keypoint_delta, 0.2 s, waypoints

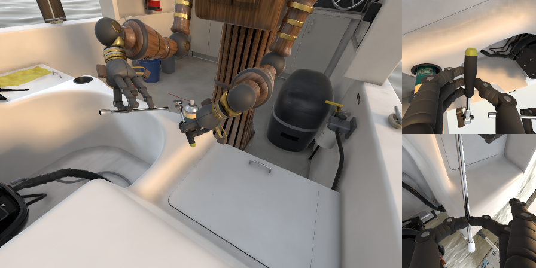R -184 305 446, 29 72 -63, 66 -63 -41, 0, tips 0 -10 128, 23 81 144, 0 7 130, -23 86 142. L -15 410 516, -61 74 29, -69 -31 -65, 13, tips 0 17 144, 23 -16 146, 0 -14 146, -23 -14 145. Camera 1041, 5 64 77, 100 -7 0

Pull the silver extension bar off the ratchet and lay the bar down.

R496498497501501500501501500t500519486i500500500m500471473r500503498 L500500500509503508491495492t500468482i500517493m500520491r500517493
